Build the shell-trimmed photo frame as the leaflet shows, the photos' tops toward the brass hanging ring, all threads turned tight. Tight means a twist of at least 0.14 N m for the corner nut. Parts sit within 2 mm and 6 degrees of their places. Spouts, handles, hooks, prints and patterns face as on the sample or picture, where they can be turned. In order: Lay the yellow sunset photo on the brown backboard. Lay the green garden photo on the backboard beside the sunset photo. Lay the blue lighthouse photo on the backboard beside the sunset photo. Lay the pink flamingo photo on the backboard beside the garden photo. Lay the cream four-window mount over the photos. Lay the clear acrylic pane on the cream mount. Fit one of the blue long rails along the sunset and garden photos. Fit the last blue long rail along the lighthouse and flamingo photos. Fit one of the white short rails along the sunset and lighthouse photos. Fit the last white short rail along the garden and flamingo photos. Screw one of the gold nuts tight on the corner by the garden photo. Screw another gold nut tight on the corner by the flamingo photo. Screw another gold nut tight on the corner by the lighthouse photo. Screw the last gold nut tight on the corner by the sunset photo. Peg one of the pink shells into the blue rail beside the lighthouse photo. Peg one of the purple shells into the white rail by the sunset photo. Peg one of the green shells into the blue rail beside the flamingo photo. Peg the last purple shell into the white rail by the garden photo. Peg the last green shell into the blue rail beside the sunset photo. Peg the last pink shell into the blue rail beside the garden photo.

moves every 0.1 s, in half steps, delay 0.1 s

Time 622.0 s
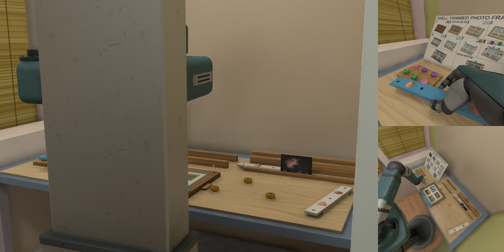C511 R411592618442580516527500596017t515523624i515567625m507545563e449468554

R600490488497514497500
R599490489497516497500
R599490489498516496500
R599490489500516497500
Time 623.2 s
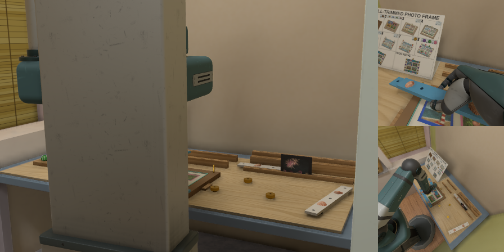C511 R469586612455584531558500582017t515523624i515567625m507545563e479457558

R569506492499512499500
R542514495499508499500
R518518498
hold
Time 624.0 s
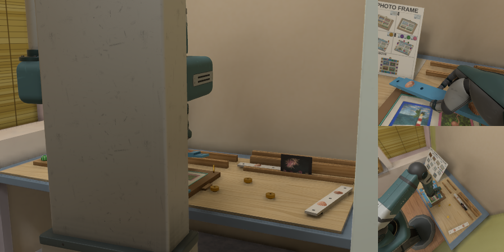C511 R484589610459584534565501576017t515523624i515567625m507545563e488458558

R499506501
hold
R500502500
R500504500
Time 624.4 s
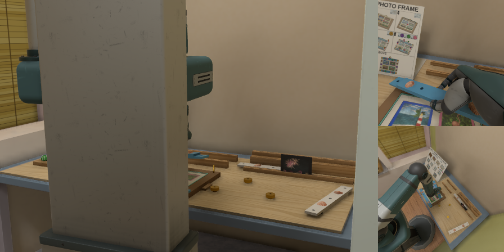C511 R483589611459584534565501576017t515523624i515567625m507545563e488459558

R499508499
R500512500
R500512500
hold
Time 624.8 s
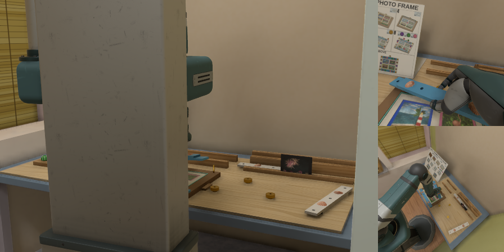C511 R483591611459584534565501576017t515523624i515567625m507545563e488461558

hold
hold
R501514499
R500526500500498497500
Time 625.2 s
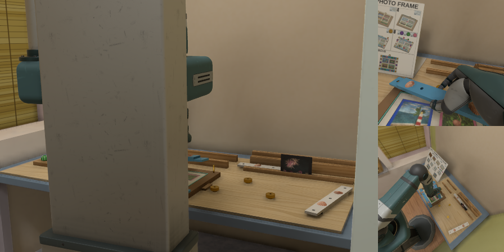C511 R483593610459584534565501576017t515523624i515567625m507545563e488463559

R502526504497496494500
R506518508492492490500
R511508515489486485500
R512502522486480479500
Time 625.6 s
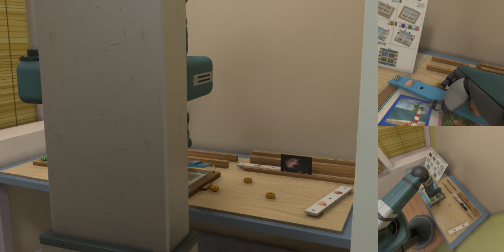C511 R484597612462588528560500580017t515524624i515567625m507545563e488465559

R514496526485476478500
R513496528486476479500
R511498523489480482500
R509498517492486488500
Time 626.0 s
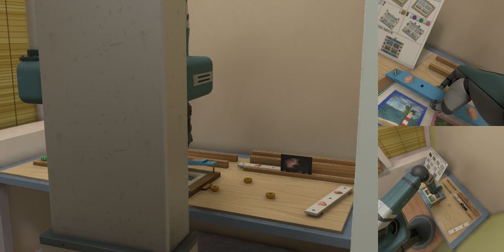C511 R487597617473595514547500588017t515524624i515567625m507545563e489463559

R505498510495492493500
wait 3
R503500500
hold
R503504500
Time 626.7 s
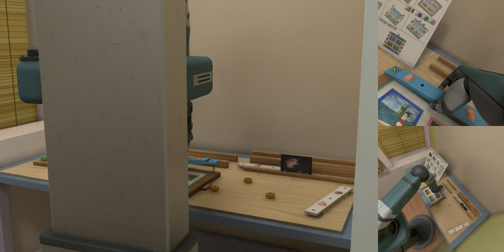C511 R488597618475596511544501590017t515524624i515567625m507545563e489463559

R501508499
R501510499
R501508499
R500504500
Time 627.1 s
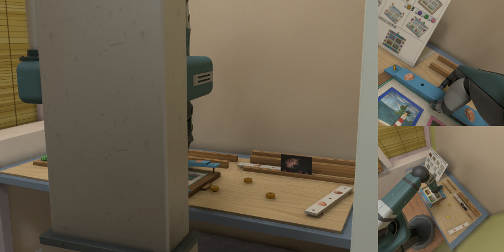C511 R488599618475596511544501590017t515524624i515567625m507545563e489464559

hold
hold
hold
R503506500
R503510500
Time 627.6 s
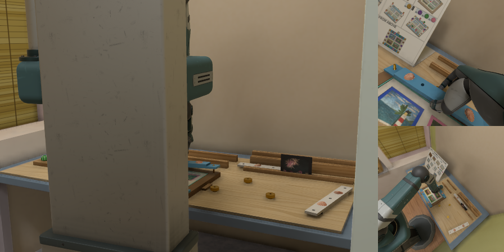C511 R488599618475596511544501590017t515523624i515567625m507545563e489465559

R503514500
R500512500
hold
Rt501508499i502491498
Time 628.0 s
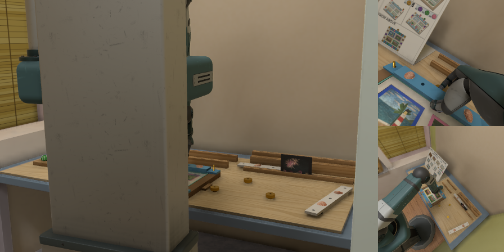C511 R488602618475596511544501590017t515523624i515567625m507545563e489467560

R501502499t501509498i502489497
Rt500505499i501493498
Rt500504499i501496499
Rt500502500i500499500
Rt500499500i500501500
Rt500497500i500503500
Rt500496500i500505500
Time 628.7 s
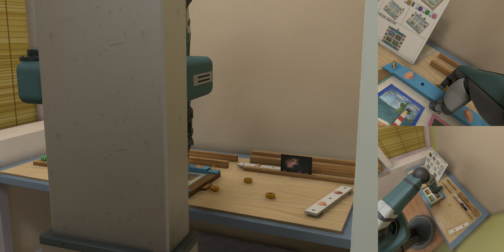C511 R488602618475596511544501590021t516520624i515569625m507545563e489467560

Rt500492500i500510500m500499505
Rt500492500i500508500m500498507
Rt500495500i500504500m500498507
Rt500501500m499500506
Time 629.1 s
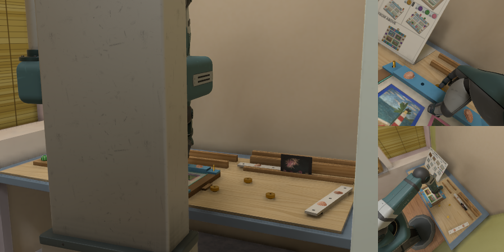C511 R488602618475596511544501590032t516513624i515578625m507543569e489468560

Rt500503500m499501504
Rm500501503
hold
R500498500m500500501
R500482500
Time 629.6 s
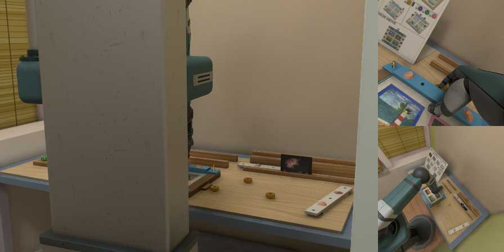C511 R488602618475596511544501590030t516515624i515578625m506544574e489467560

R500464500
R500452500
R503446500
R516446503500500497500
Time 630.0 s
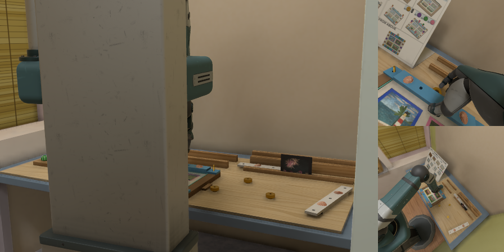C511 R488596618475596511544501590030t516515624i515578625m506543574e489462559

R536452508500500494500
R571478513498502490500
R606504520498502487500
R623520525498502485500
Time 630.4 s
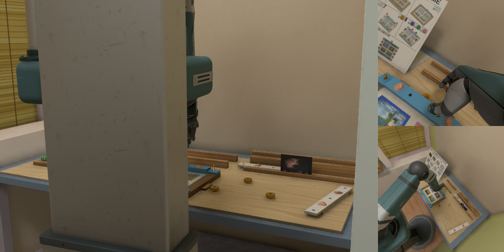C511 R499587620480597511544499590030t516515624i515578625m506543574e496456556

R629522525496500483500
R627520523496500483500
R629520522496500483500
R623520522495498485500
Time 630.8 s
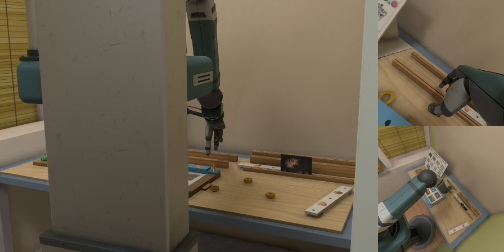C511 R525592625492599508545496589030t516515624i515578625m506543574e508464555

R610524518495498485500
R574532510498498490500
R536536502
R511526499
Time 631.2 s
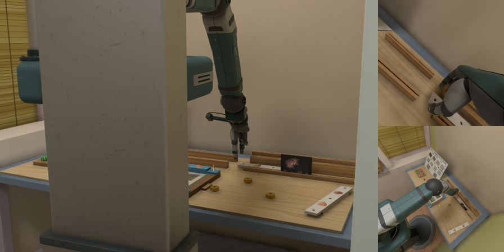C511 R544597628500600505543495590030t516515624i515578625m506543574e515474553

R503510500501500499500
hold
hold
R500510500
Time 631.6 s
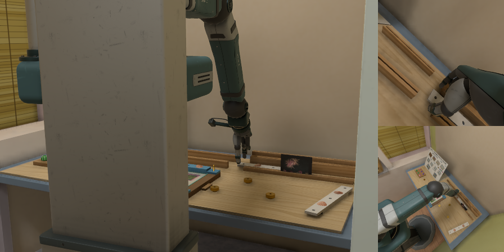C511 R545600628500600506543495590030t516515624i515578625m506543574e515475553

R501522501
R501528501
R503526500
R501516499
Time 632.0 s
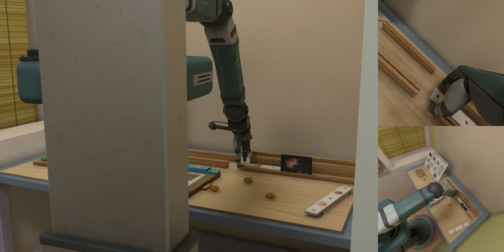C511 R545603628500600506543495590030t516515624i515578625m506543574e516479553

hold
Rt499501500
hold
Rt499505500i500495500
hold
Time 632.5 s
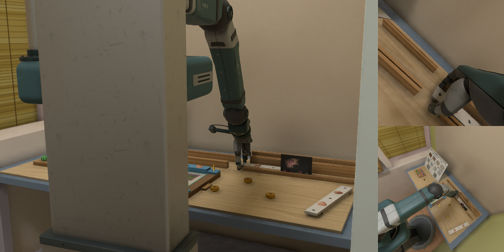C511 R545605628500600506543495590029t515516624i515576625m506543574e516481553

Rt500505500i500495500
Rt500505500i500495500
Rt500505500i500495500
Rt500505500i500495500
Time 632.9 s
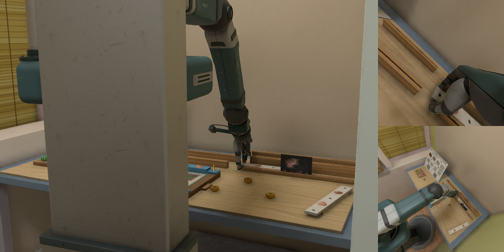C511 R545605628500600505543495590023t515519625i515571626m506543574e516481553

Rt500506500i499500500
Rt500506500i500501500
Rt500506500
Rt500507500
Rt500508499
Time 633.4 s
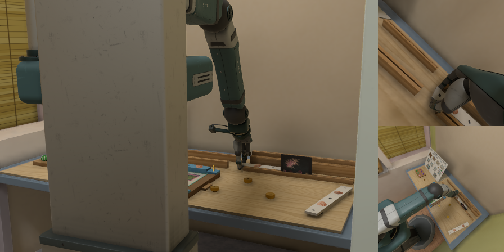C511 R545605628500600505543495590019t515523625i515571626m506543574e516481553

Rt500509499
Rt500506498i500494499
Rt501510498i501489498m500500498
Rt501514496i502484496m500500497
Rt501515496m500500497
Rm500500497
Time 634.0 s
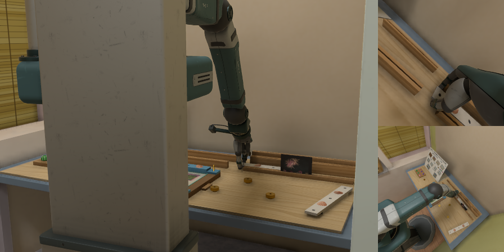C511 R545605628500600505543495590016t515526625i516569625m506544572e516481553

Rm500500497
Rm500500497
hold
Rm500500497
R500502503
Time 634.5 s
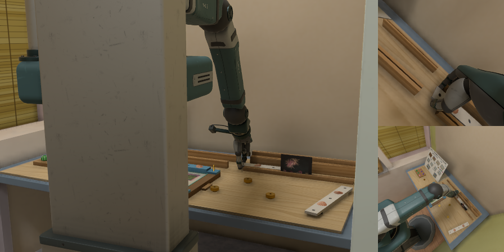C511 R545605628500600506543495590016t515526625i516569625m506544567e516481553

R498500509500502503500m500500497
R494498516503504506500
R490498523505506507500m500501498
R487498523505506507500
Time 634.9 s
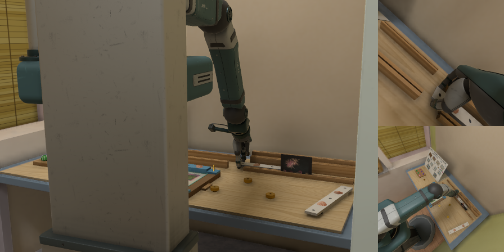C511 R544605631498600507546495589016t515526625i516569625m506544564e515482554

R486498525503506506500
R484498526503504506500
R476498527503502506500
R464498524503500506500
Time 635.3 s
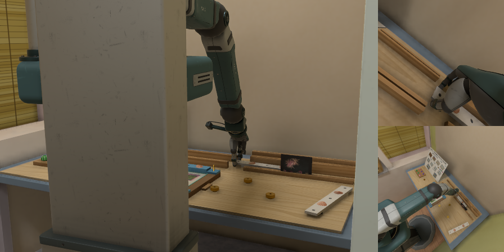C511 R540605636494599509549495587016t516526625i515569625m506545564e512485555

R457500523503500506500
R457500523504500504500
R456504525503500506500
R456502525503500506500
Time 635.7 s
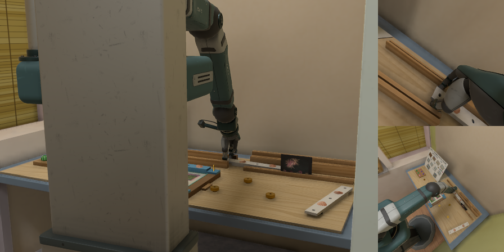C511 R532604641490599512549495587016t515525625i515568625m506545564e508486556

R456502525503500506500
R457502526503500506500
R459502525503498506500
R464502522
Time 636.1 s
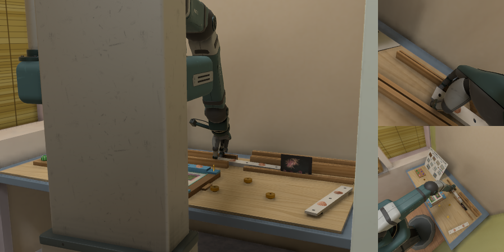C511 R523604645486598514549494587016t515525625i515568625m506545564e504487557

R477504514500500503500
hold
R496502504
hold
Rt502512497i501491498m500500499
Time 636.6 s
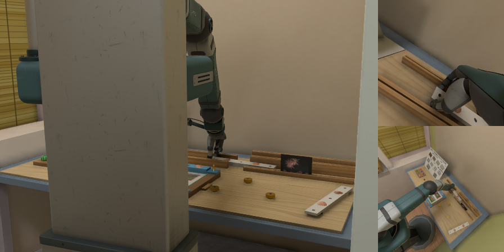C511 R520604647485598515549495587017t515525625i515568625m506545563e503488557

R497504503t500504499i500497499m500500499
R497508503t500499500i500501500m500500501
Rt500497500i500504500m500500501
R499506501t501496500i501506500
R499498501
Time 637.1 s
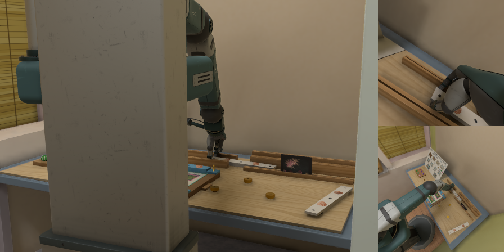C511 R520604647485598515549495587018t514522625i515567625m506545564e503488557

R499488501i500507501
R499482501t500497500i500507501
R500478500i500506501
R500484500
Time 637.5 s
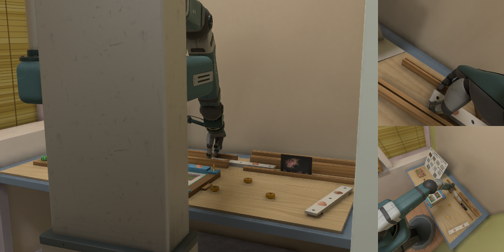C511 R520601647485598514549495587025t515519625i516574625m506545564e503485558

R500494500i500501500m500500501
Ri499498500m500499505
Rt500501500m500500506
R501498499t500497500i500502500m500500506
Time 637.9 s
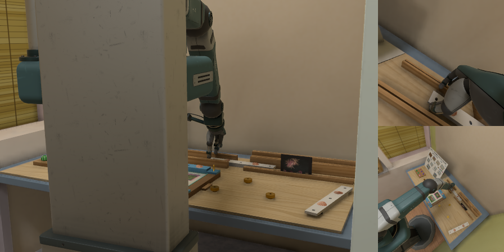C511 R520600647485598514549495587025t515519625i515574626m506544568e503484558

R508488494m500500505
R521480489499502499500i500503500m500499504
R548482473494504497500
R574494459493506496500
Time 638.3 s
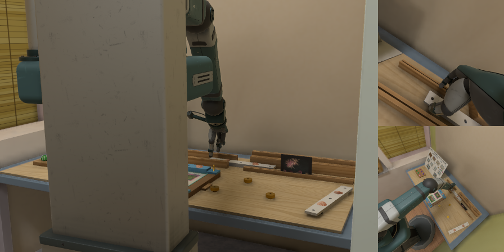C511 R525598644486598513550496587029t515516625i515577626m506543573e505480557

R590500451491508495500
R587504452490508496500
R566508465491506498500
R540512480496504499500
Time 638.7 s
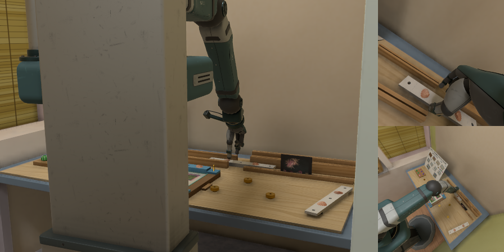C511 R541598635489599508554500584029t515516625i515577626m506543574e513478554

R518512489
hold
hold
hold
R503510500
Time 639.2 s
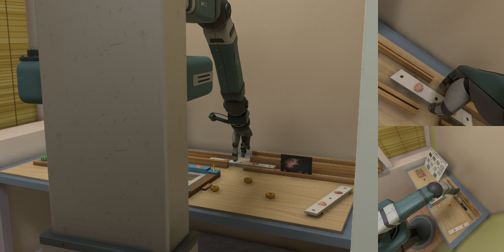C511 R543600634489599507555500584029t515516625i515577626m506543574e514479554

R501522499
R500528500
R500526500
R500516500
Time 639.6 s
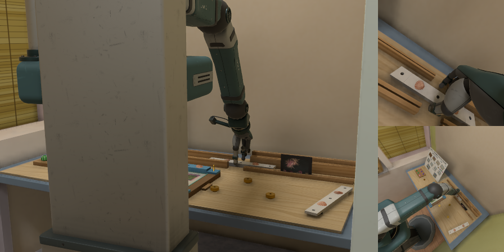C511 R543604634489599507555500584029t515516625i515577626m506543574e515484554

R500506500
hold
hold
Rt500507500i500494500
hold
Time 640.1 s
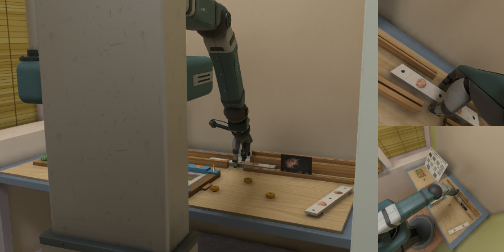C511 R543605634489599507555500584029t515516625i515577626m506543574e514485554

Rt500506500i500494500
Rt500506500i500494500
Ri500494500
Rt500501499i500498499
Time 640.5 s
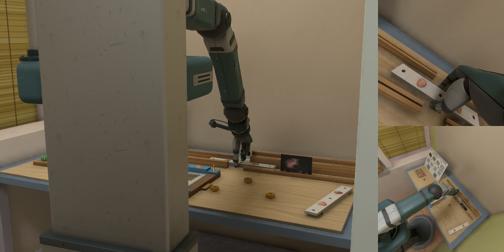C511 R543605634489599507555500584018t515523625i515571626m506543574e514485554

Rt501506498i501493498
Rt501511497i501489497m500500497
Rt502514497i502486497
Rt501514497m500500497
Ri502487497m500500497
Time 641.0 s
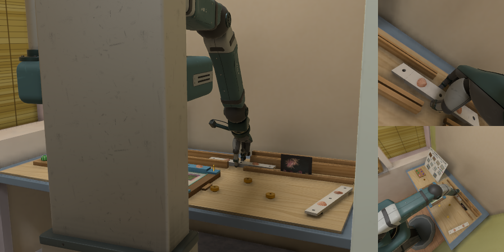C511 R543605634489599507555500584016t515525624i515568625m506543570e514485554

Rm500500497
Rm500500497
R500496500
R500480500m500500497
R499462499
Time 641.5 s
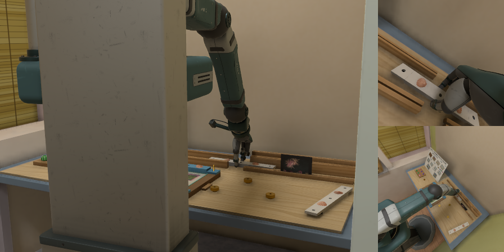C511 R543605634489599507555500584016t515525624i515568625m506543567e515484554

R485450492500498500500
R467450483499494499500m500501498
R440464471499488499500
R419480462497484497500
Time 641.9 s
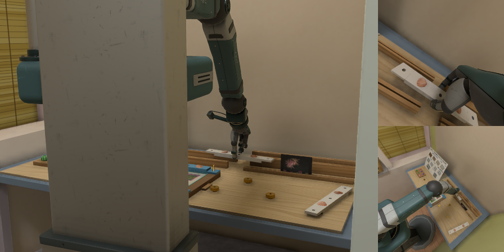C511 R539595632490599507553500585016t515525624i515568625m506544564e512471554

R407490457497482497500
R406492458498482496500
R406492455500482497500
R403492455498480496500
